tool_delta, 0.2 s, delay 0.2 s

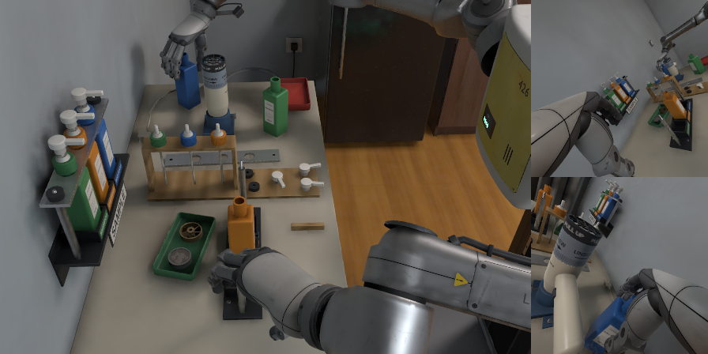R -220 728 1265, -13 98 -15, -65 -20 -73, 74, tips 11 6 134, 25 96 136, 7 96 135, -11 97 131. L -21 575 413, -31 91 29, 65 42 -63, 73, tips 11 -6 134, 25 -95 135, 6 -96 136, -11 -96 131. Base. Camera 1638, -1 66 75, 100 2 0

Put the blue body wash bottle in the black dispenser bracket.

R500500500500500500482t501509500i500489500m500488500r500488500 L500500500500500500501t500501500i500500500m500500500r500500500 B500500500
